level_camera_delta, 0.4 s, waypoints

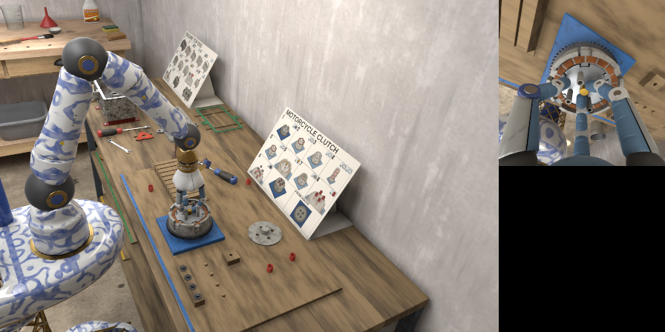R -129 816 972, 1 100 0, 46 0 -89, 23, tips 0 -28 147, 13 7 148, -14 7 149. Base. Camera 919, 4 56 83, 100 -7 0

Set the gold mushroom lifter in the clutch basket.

R500502500500500500498t500500500i500500500m500500500 B501500500
